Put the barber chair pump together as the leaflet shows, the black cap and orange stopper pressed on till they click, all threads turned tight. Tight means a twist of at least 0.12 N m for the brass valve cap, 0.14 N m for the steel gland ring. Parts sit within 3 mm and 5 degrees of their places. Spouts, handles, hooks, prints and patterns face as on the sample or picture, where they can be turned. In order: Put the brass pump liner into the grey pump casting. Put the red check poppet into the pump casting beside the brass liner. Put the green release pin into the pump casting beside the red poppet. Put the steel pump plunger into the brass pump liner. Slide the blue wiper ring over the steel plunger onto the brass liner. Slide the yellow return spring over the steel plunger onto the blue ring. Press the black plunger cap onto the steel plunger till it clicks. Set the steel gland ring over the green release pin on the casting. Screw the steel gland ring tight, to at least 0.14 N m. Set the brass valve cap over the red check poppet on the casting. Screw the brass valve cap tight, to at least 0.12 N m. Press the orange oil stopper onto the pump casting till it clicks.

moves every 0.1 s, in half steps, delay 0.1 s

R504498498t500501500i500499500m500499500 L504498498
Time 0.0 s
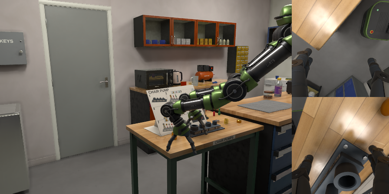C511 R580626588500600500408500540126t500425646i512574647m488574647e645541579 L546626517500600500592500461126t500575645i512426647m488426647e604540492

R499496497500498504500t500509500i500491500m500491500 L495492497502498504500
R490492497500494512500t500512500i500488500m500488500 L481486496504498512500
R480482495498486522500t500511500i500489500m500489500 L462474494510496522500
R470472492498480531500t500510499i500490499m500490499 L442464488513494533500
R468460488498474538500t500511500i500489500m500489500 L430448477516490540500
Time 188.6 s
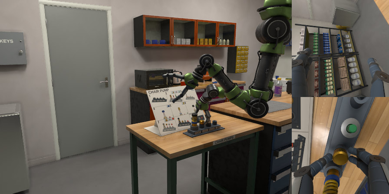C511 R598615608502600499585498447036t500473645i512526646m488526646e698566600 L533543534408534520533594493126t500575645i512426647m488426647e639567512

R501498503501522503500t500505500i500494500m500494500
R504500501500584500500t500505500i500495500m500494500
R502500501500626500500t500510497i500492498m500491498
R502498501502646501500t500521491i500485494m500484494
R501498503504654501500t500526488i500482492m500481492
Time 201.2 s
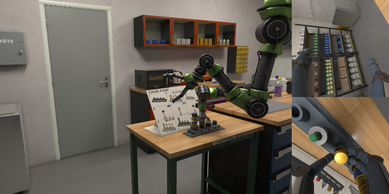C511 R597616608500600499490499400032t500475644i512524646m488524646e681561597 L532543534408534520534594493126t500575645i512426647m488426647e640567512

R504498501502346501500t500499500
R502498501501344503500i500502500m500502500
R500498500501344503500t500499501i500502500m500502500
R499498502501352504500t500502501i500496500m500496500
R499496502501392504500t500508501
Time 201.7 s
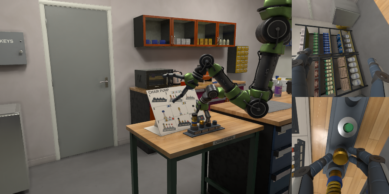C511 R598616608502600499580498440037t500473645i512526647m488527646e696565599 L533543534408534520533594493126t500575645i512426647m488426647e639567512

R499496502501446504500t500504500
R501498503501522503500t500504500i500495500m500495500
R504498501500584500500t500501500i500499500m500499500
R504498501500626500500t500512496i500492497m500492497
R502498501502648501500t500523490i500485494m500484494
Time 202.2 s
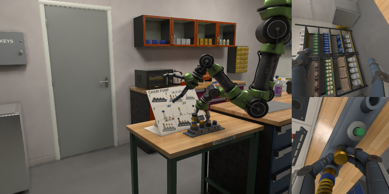C511 R598615608501600499586499448028t500477646i512521647m488522647e699566600 L533543534408534520533594493126t500575645i512426647m488426647e639567512

R501498503504654501500t500529486i500480492m500479492
R502498501504658501500
R502496501504658501500i500480492m500479492
R502496501504650501500t500521492i500485495m500484495
R502496501503610499500t500507498i500495499m500494499
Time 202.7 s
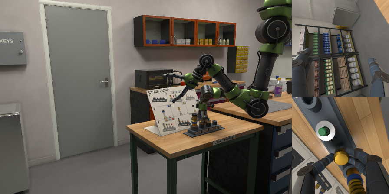C511 R598616608500600499502499400024t500480644i512520646m488521646e686563598 L533543534408534520533594493126t500575645i512426647m488426647e640567512

R501496503503556499500t500499500i500501500m500501500
R499496502501480498500t500498500i500502500m500502500
R499498502500416500500t500497500i500503500m500503500
R502498501500372500500t500497500i500503500m500504500
R504498501500352500500t500497500m500503500
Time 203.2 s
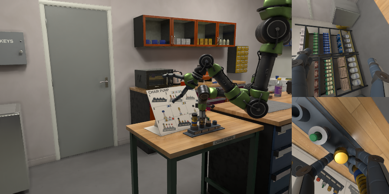C511 R597616608500600499490499400031t500476645i512524646m488524646e681561597 L532543534408534520534594493126t500575645i512426647m488426647e639567512

R504498499502346501500
R502498501502344501500t500498500i500502500m500501500
R502498501501344503500t500498500m500501500
R499498502501352504500i500502500m500501500
R499496502501392504500m500501500
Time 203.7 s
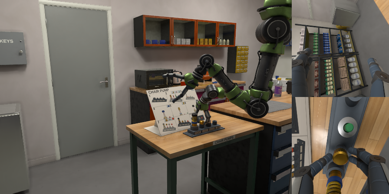C511 R598616608502600499580498440037t500473645i512527646m488527646e696565599 L533543534408534520533594493126t500575645i512426647m488426647e639567512

R497496503502436505500t500499500
R499496502
hold
hold
hold
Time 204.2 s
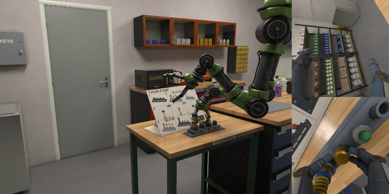C511 R597615608500600501596500473039t500472645i512527646m488527646e700566600 L532543534408534520533594493126t500575645i512426647m488426647e639567512

R504500499498502499500t500503500i500496500m500496500
R504500499498512499500t500507500i500493500m500494500
R504500499498550499500t500506499i500495499m500495499
R504500499498594499500t500501500i500498500m500498500
R504498501500628500500t500499501i500496501m500501501
R502498501502646501500t500498501i500497501m500501501
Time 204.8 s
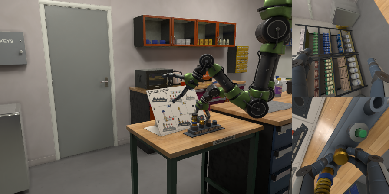C511 R598616608501600499590499456029t500476645i512522646m488523646e699566600 L533543534408534520533594493126t500575645i512426647m488426647e639567512

R501498503502654501500i500496500
R499498502504658501500t500511496i500493497m500491497
R499496502502658501500t500522491i500485494m500482494
R499496502504650499500t500525489i500482492m500480492
R499494502503610499500t500517494i500488496m500487496
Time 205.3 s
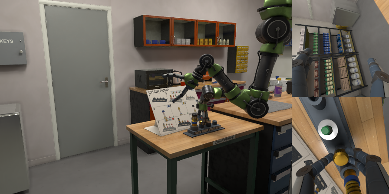C511 R598616608500600498512498401025t500478644i512519646m488521646e686563598 L533543534408534520533594493126t500575645i512426647m488426647e639567512

R499494502503556499500t500503499i500500499m500498499
R499494502500480500500t500493502i500508501m500506501
R499496502500416500500t500492502i500508501m500507501
R500498500500372500500t500492501i500508500m500507500
R504500499500352500500t500496500i500504500m500503500
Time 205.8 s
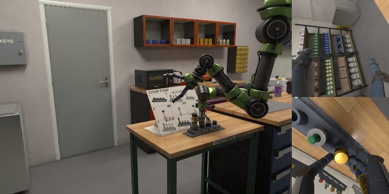C511 R597616608500600499481499402034t500474645i512525647m488525646e681561597 L532543534408534520534594493126t500575645i512426647m488426647e639567512

R504498499501346503500t500499500i500501500
R502498501501344503500
R502496501501344504500t500501500
R499496502501352504500t500504500i500496500m500496500
R499496502501392504500t500511500i500489500m500489500
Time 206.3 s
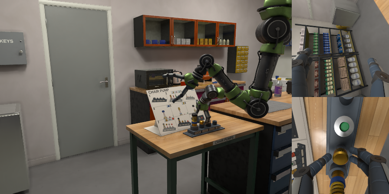C511 R598616608502600499573498432041t500471645i512528647m488528646e696565599 L533543534408534520533594493126t500575645i512426647m488426647e639567512

R499496502501446504500t500507498i500494498m500495499
R501498503501522503500t500502500i500497500m500498500
R504498501500584500500t500503499i500497499m500497499
R502498501500626500500t500515496i500488497m500488497
R502498501502646501500t500525489i500481493m500480493
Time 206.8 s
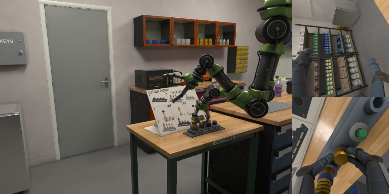C511 R598616608501600499590499455029t500476645i512522646m488523646e699566600 L532543534408534520533594493126t500575645i512426647m488426647e639567512

R502498501502654501500t500530486i500478492m500478492
R502498501502658501500i500479492
R502496501502658501500t500527487
R502496501503650499500t500521491i500484494m500483494
R502496501505610498500t500507498i500494499m500494499
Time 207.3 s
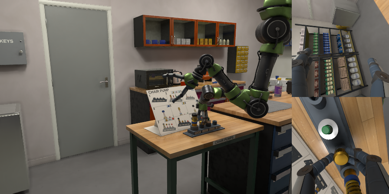C511 R598616608500600498512498401024t500479644i512519646m488521646e686563598 L532543534408534520533594493126t500575645i512426647m488426647e640567512

R501496503503556497500t500499500i500501500m500501500
R499498502503480499500t500498500i500502500m500502500
R501498503500418500500t500497500i500503500m500503500
R502500501500374500500t500496500i500503500m500504500
R504498501500354500500t500495500i500505500m500504500
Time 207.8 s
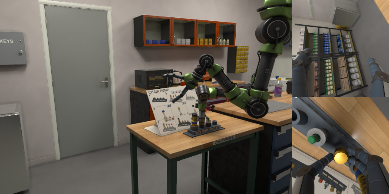C511 R597616608500600499482499402030t500476645i512523646m488523646e681561597 L532543534408534520534594493126t500575645i512426647m488426647e640567512

R504498501502346501500i500505500m500504500
R502496501501344503500t500498501i500503500
R502498501501344503500
R500498500501352504500t500503501i500496500m500496500
R499496502501392504500t500510500i500490500m500490500
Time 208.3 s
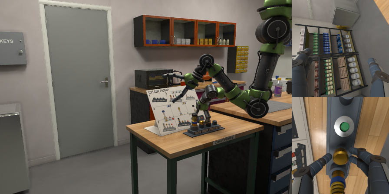C511 R598616608502600499573498431040t500471645i512528647m488528646e696565599 L533543534408534520533594493126t500575645i512426647m488426647e639567512

R499496502501446504500t500507498i500494499m500495499
R501498503501522503500t500503500i500498500m500498500
R504498501499584502500t500504499i500498499m500497499
R504498501500626500500t500515495i500489497m500488497
R502498501502646501500t500525489i500481493m500480493
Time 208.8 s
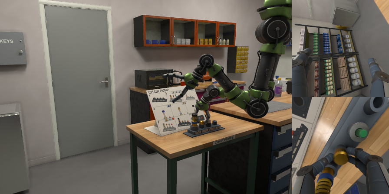C511 R598616608501600499589499455029t500477645i512522646m488522646e699566600 L532543534408534520533594493126t500575645i512426647m488426647e639567512

R501498503502654501500t500530486i500479492m500478492
R502498501504658501500
R502496501502658501500t500528487m500478491
R502496501503650499500t500521491i500484494m500483494
R502496501503610499500t500507498i500494499m500494499
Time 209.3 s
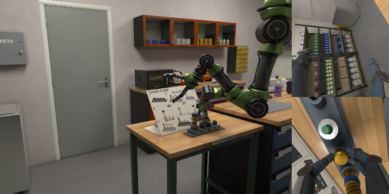C511 R598616608500600498512498401024t500479644i512520646m488521646e686563598 L533543534408534520533594493126t500575645i512426647m488426647e640567512

R501496503503556497500t500499500i500501500m500501500
R499498502499480502500t500498500i500503500m500501500
R497500501t500497500i500504500m500501499
Rt500496500i500504500m500503500
Rt500495500i500505500m500504500
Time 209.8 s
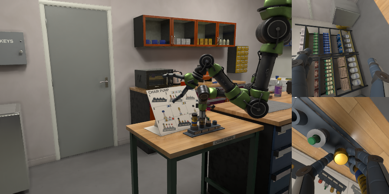C511 R598616608499600499480499402030t500476645i512523646m488524646e681561597 L532543534408534520533594493126t500575645i512426647m488426647e639567512

Ri500505500
R504498499500500500500i500503500
R504496499503502499500
R504496499503490497500
R502496501503450499500
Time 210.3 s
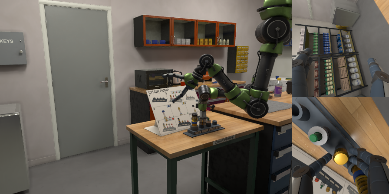C511 R598616608499600499485498401039t500471645i512528646m488527647e682562597 L532543534408534520533594493126t500575645i512426647m488426647e639567512

R502498501503406499500t500500501
R502498501500370500500
R502498501502368501500t500505500i500495500m500494500
R502496501501404503500t500512500i500489500m500488500
Rt500512500i500489501
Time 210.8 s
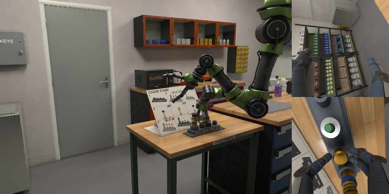C511 R598616608501600499539499408038t500472646i512527646m488527647e690564598 L532543534408534520533594493126t500575645i512426647m488426647e639567512

R501498503501482503500t500503499i500499500m500498499
R502500501499500502500t500512494i500494497m500491496
R502500501500516500500t500522489i500485493m500483492
R502498501500528500500t500526487i500481492m500479491
R504496499500536500500t500524489
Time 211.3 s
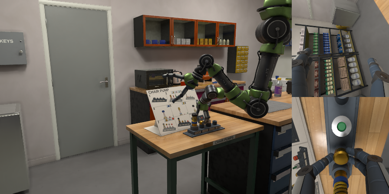C511 R598616608500600500557500418025t500479644i512521646m488521646e694565599 L532543534408534520533594493126t500575645i512426647m488426647e639567512

R504496499500540500500t500524489i500481493m500478492
R504496499502542501500t500526488i500480493m500477491
R503496499502540501500i500481493m500476491
R503498499500494500500
Rm500475490
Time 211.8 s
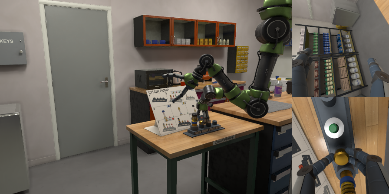C511 R598616608501600500536500407024t500480644i512519645m488522646e690564598 L532543534408534520533594493126t500575645i512426647m488426647e640567512

hold
hold
hold
R499498497500504500500
R499498497500510500500
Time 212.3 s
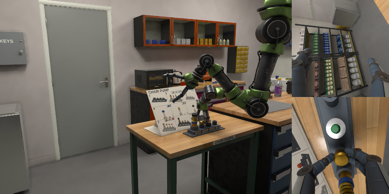C511 R598616608501600500543499410024t500480644i512518645m488522646e692564598 L533543534408534520533594493126t500575645i512426647m488426647e640567512

hold
hold
hold
hold
R499498497499506502500
R499498497499510502500
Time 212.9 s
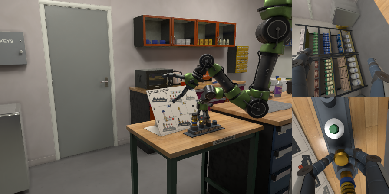C511 R598616608501600500539499408023t500480644i512518645m488522646e691564598 L533543534408534520533594493126t500575645i512426647m488426647e639567512

hold
hold
hold
hold
R499498497500506500500
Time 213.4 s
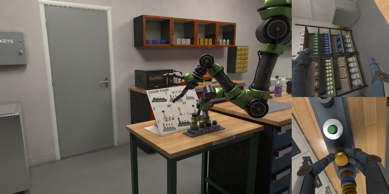C511 R598616608501600499535499406023t500480644i512518645m488522646e690564598 L533543534408534520533594493126t500575645i512426647m488426647e639567512

R499498497500508500500
R499498497502508501500i500483493m500474489
hold
hold
hold
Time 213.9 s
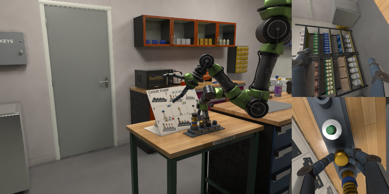C511 R598616608501600500532500405023t500480644i512518645m488522646e690564598 L533543534408534520533594493126t500575645i512426647m488426647e639567512

hold
R495498496499504502500
R493496495499508502500
R493496495501518503500
R493496495501530503500
R493496495501538503500
R501500498500496500500t500525489i500485494m500473489
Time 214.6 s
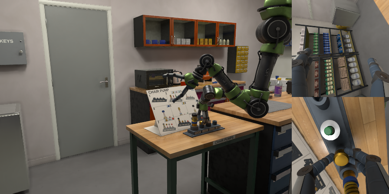C511 R599616608500600500525500403023t500480644i512517645m488522646e689564598 L533543534408534520533594493126t500575645i512426647m488426647e639567512

hold
R498500499
hold
hold
R498498499500506500500
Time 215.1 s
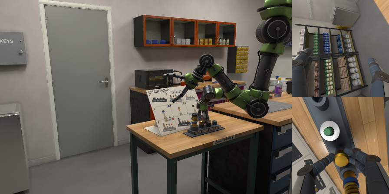C511 R599616608501600500526500404023t500480644i512516645m488522646e689564598 L533543534408534520533594493126t500575645i512426647m488426647e639567512

R498498499500510500500
R498498499500510500500
hold
hold
hold
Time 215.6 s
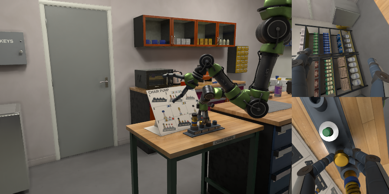C511 R599616608501600500522500403022t500480644i512516645m488522646e688564598 L533543534408534520533594493126t500575645i512426647m488426647e639567512

R502500501500500500500
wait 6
Ri500487495m500472488
Rt500524490m500473489
R500498500t500512496i500494498m500487496
R498498499502504501500t500499500i500501500m500500501
R498498499501506503500t500498500i500501500m500501500
Rt500497500i500502500m500502500
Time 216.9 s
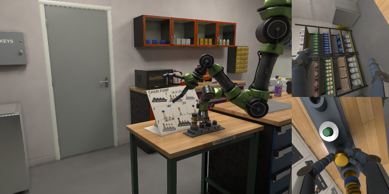C511 R599616608501600500522500402025t500479644i512518645m488524647e688564598 L533543534408534520533594493126t500575645i512426647m488426647e639567512

Rt500497500i500503500m500503500
Rt500492500i500510500m500506499
Rt500493501i500512501m500506500
Ri500512501m500503500
Ri500505501
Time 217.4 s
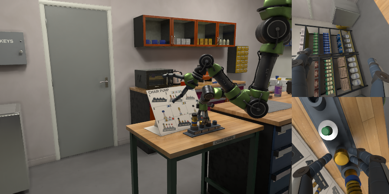C511 R598616608500600500520500402042t500471645i512528646m488530647e688564598 L532543534408534520533594493126t500575645i512426647m488426647e639567512

R504498499t500499500i500501500 L504500499
R504496499t500499500e496510501 L504508499e500510500
Ri500499500e496520501 L504520501e498522499
Re494534500 L504532501e497534501
R502498501e492540499 L502538501e497542501
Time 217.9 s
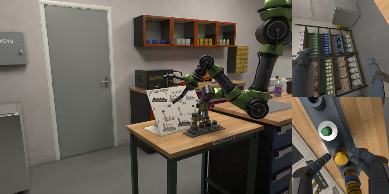C511 R598616608500600500520500402045t500469645i512531646m488530647e688565598 L533545534408534520533594493126t500575645i512426647m488426647e640568512

Re492542499 L502540501e497544501
R502500501e492538499 L503536499e497540501
Re492530499 L504530499e497532501
hold
hold
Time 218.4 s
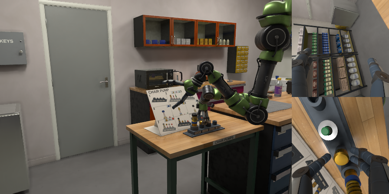C511 R598616608500600500520500402044t500469645i512531646m488530647e687572598 L532552534408534520533594493126t500575645i512426647m488426647e640575512

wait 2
R502496501
R502488501
R502472501
R505452504
R514434522500498500500
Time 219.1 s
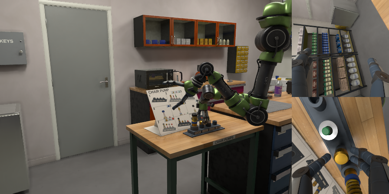C511 R598614608500600500520500402044t500469645i512531646m488530647e687573597 L533553534408534520533594493126t500575645i512426647m488426647e640576512

R529424546m500499500
R545436579i500499500
R560458608501502498500
R569482625501506498500
R572498633500508500500
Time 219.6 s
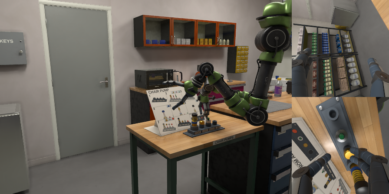C511 R603603618500600500521500402044t500469645i512530646m488530647e689574600 L532553534408534520533594493126t500575645i512426647m488426647e640576512

R572508633500510500500
R572514633500510500500
R570516632500510500500
R569516636502510501500
R567518637502510501500
